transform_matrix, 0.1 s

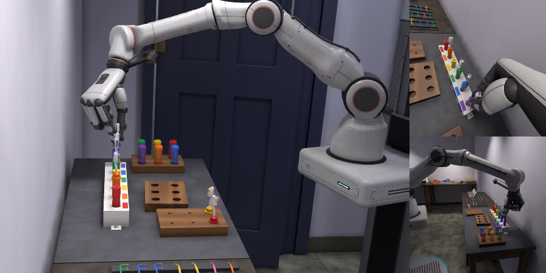R 691 -305 132, -18 13 -97, 90 41 -11, 0, tips 22 47 177, 24 70 177, 9 64 89, -15 61 79, -31 59 72. Base. Camera 1148 1167 588, -43 -86 -28, -90 44 6
matrix: -0.388 0.904 -0.179 0.691 0.901 0.413 0.132 -0.305 0.193 -0.110 -0.975 0.132; gripper: 0.000; thumb: 0.022 0.047 0.177; index: 0.024 0.070 0.177; middle: 0.009 0.064 0.089; ring: -0.015 0.061 0.079; little: -0.031 0.059 0.072
base: 0.000 0.000 0.000

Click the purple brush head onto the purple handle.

matrix: -0.389 0.904 -0.179 0.691 0.901 0.413 0.130 -0.305 0.191 -0.110 -0.975 0.125; thumb: 0.024 0.063 0.173; index: 0.024 0.068 0.176; ring: -0.014 0.061 0.079; little: -0.030 0.059 0.073
